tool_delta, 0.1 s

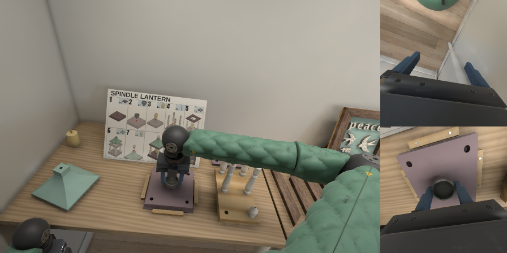R 2 609 471, 0 100 1, 100 0 -3, 53. L -388 850 272, 0 100 0, -99 0 -13, 110. Camera 1528, 7 59 80, 99 -12 0

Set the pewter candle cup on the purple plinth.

R500500503500500500535 L500500500500500500500
